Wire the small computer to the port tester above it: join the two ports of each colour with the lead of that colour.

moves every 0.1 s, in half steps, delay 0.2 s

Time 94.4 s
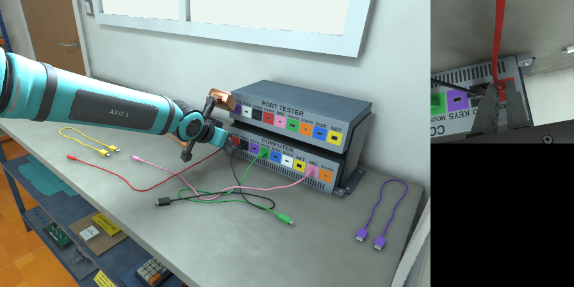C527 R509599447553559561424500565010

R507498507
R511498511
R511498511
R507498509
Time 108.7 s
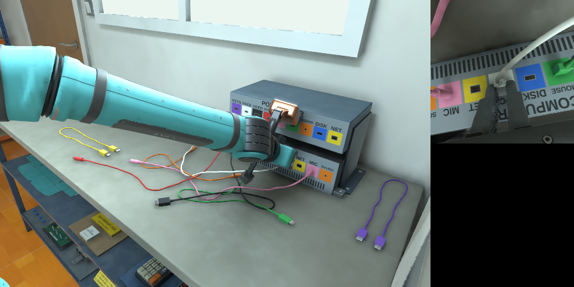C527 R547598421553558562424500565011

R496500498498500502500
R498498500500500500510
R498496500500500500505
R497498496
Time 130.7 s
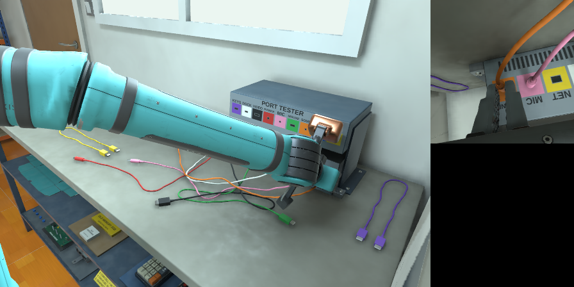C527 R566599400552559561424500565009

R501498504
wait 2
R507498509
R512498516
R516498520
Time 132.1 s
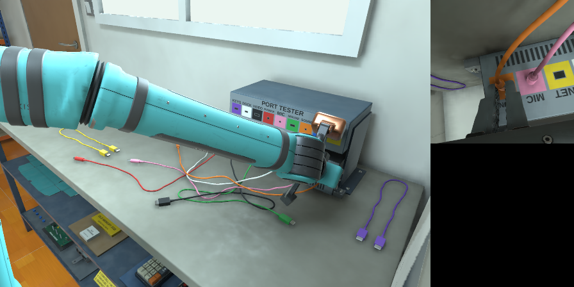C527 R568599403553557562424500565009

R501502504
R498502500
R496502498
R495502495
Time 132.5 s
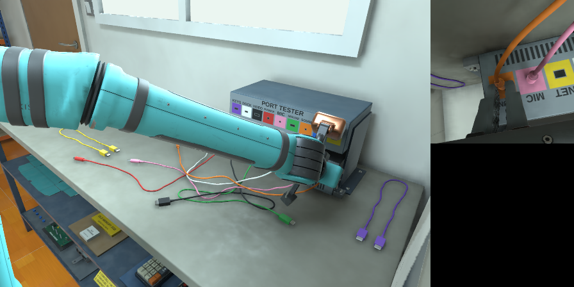C527 R569599404553557562424500565009

hold
hold
hold
R496500498498500502500
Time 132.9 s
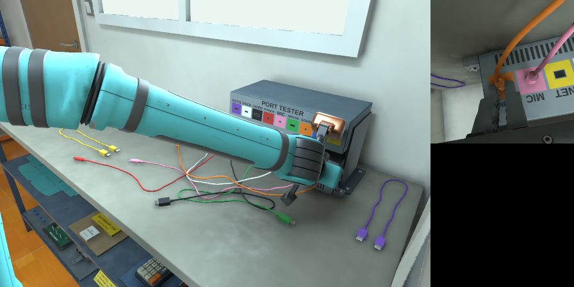C527 R569599404554557562424500565009

R498498500500500500510
R500498500500500500506
R500496500
hold
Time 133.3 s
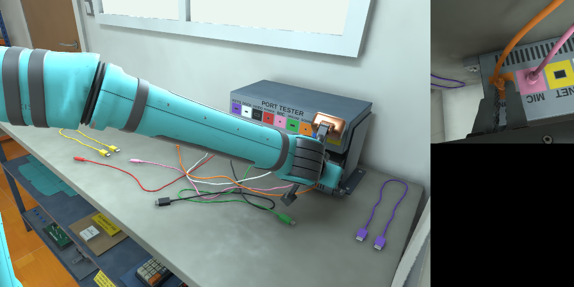C527 R569599403554557563424500565019

R494498497
R476508479498500502500
R461518459496500503500
R461518461
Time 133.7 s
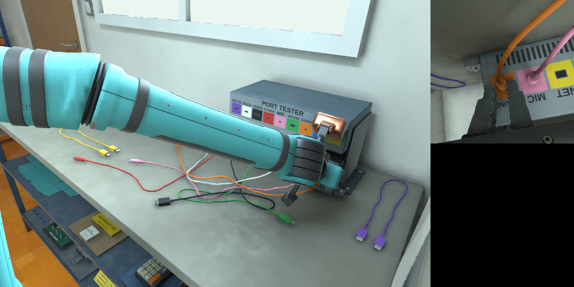C527 R569599403553557562424500565015

hold
hold
R496500498
R498498498500500500493
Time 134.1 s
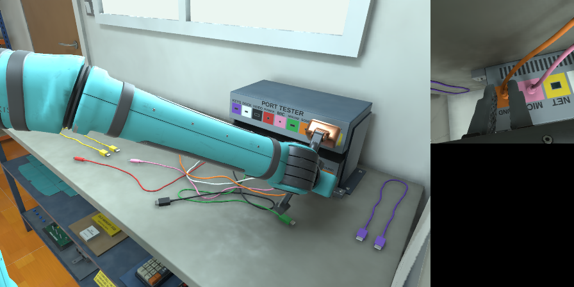C527 R564602398553559561424500565015

hold
R498496500
hold
hold
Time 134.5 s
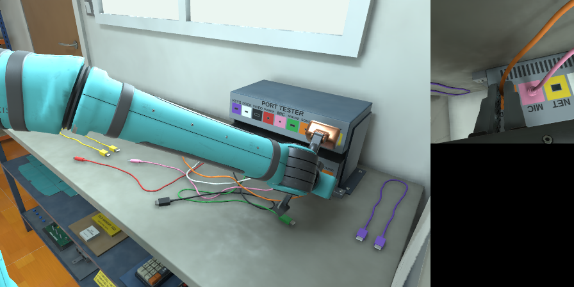C527 R564602398552559561424500565006

R505496509
R512498516
R517498522
R517498522
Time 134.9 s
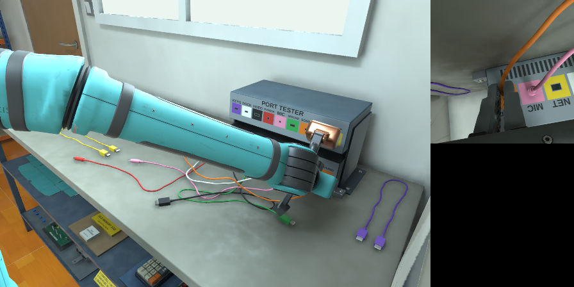C527 R565602399552559561424500565006

R517498522
hold
hold
hold
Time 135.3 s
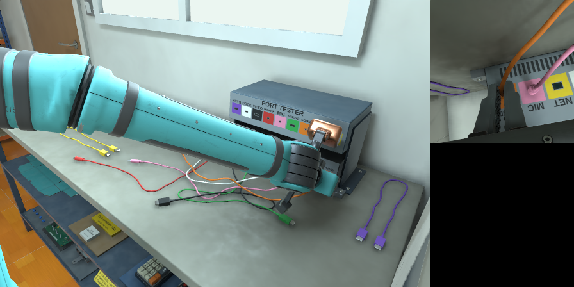C527 R565602399552560561424500565006

R509500511
R501500504
R498500500
R496500498
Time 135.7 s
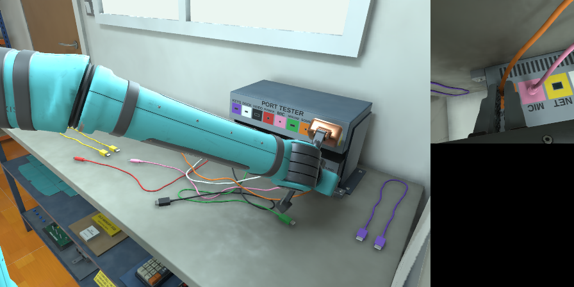C527 R565602399552560561424500565006

hold
hold
R496498500
hold
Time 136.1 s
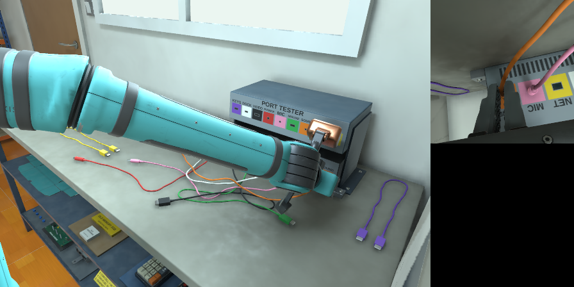C527 R565602399552559561424500565006

hold
R496498500500500500510
hold
hold
hold
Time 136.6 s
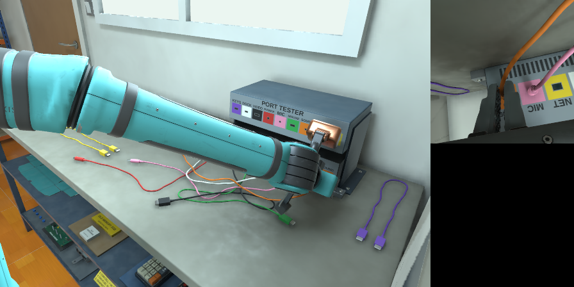C527 R565602399552559561424500565016

R496486498
R495468495
R486452496
R475448503
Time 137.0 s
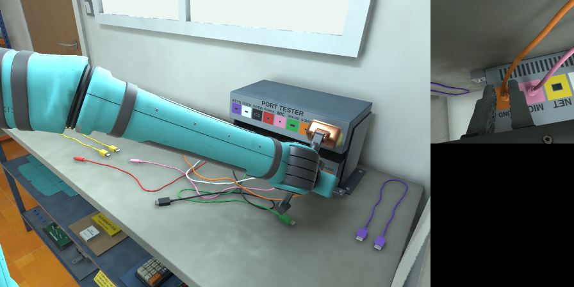C527 R564601399552559561424500565016

R462460515
R452480526
R456506531
R473528525
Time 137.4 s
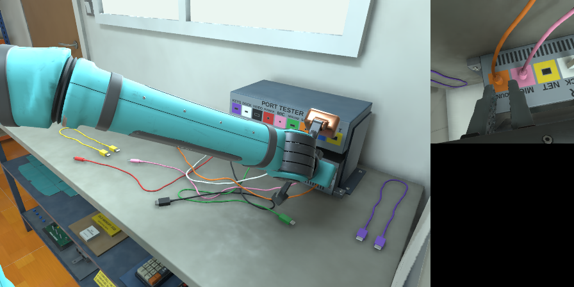C527 R560594399552559561424500565016

R488540515
R499540508
R501528504
R500514502
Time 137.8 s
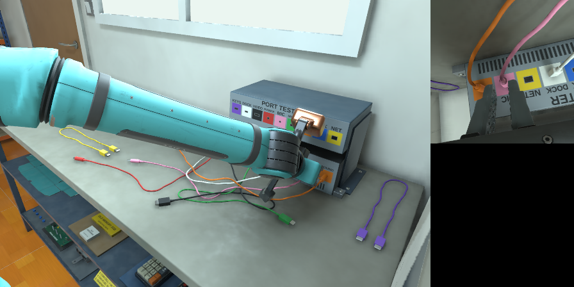C527 R556599403553559561424500565016

hold
hold
R496498500498500500492
hold
